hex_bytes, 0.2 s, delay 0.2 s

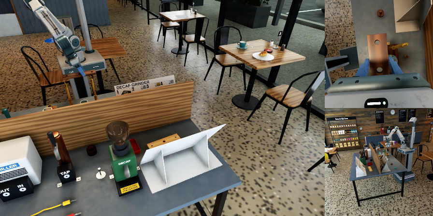R -542 643 1318, 30 95 11, 35 -1 -94, 55. Base. Camera 949, 0 58 81, 100 1 0

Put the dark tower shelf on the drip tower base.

7E29987BF8118007C9972800800800
